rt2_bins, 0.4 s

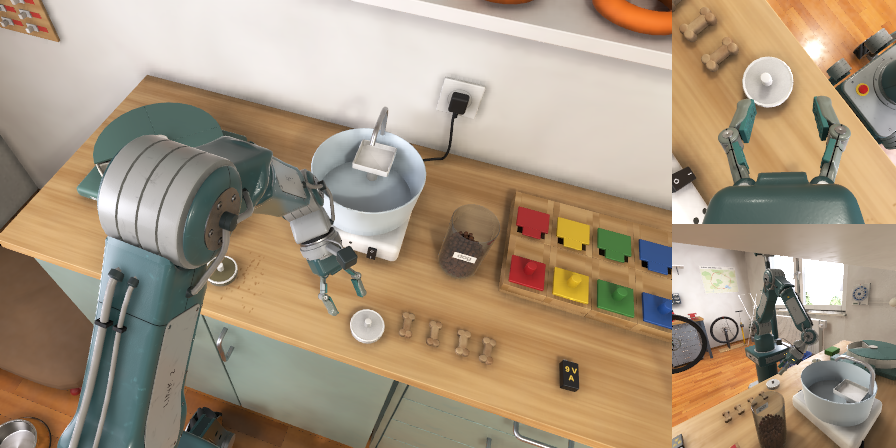R 412 -142 68, -40 -59 -70, -83 56 0, 48. Base. Camera 42 -216 806, 57 16 -81, 32 -95 4

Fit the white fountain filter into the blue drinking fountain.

0 131 112 112 128 128 139 79 128 128 128
